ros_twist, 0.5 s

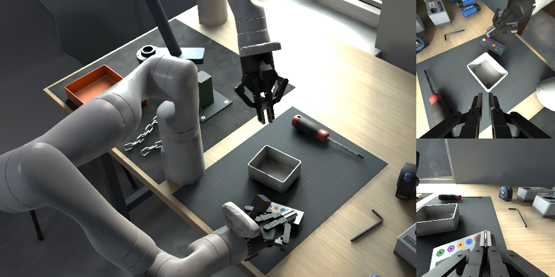R 299 -493 43, 67 67 -32, 71 -70 1, 1. L 248 -245 116, 17 -55 -82, -95 -30 0, 11. Camera 286 -1185 981, -13 69 -71, 99 11 -8

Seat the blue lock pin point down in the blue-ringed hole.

right_twist: {linear: {x: -0.004, y: 0.036, z: 0.013}, angular: {x: -0.86, y: 0.66, z: 0.09}}
right_gripper: {position: 0.000}
left_twist: {linear: {x: 0.000, y: 0.000, z: 0.000}, angular: {x: 0.00, y: 0.00, z: 0.00}}
left_gripper: {position: 0.011}
